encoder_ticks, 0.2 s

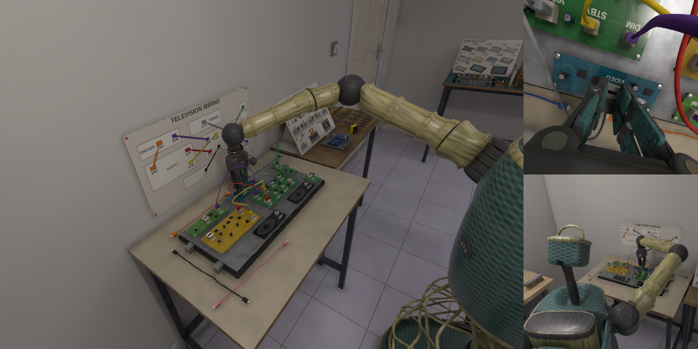R joints 110 39 59 77 110 78 -123, 892 -312 70, -1 -1 -100, 43 90 -1, 17. Torso joints 518. Base. Camera 584 549 718, 20 -81 -55, -98 -20 -7
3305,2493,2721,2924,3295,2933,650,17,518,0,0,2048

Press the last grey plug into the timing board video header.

3310,2497,2721,2936,3295,2934,658,14,518,0,0,2048
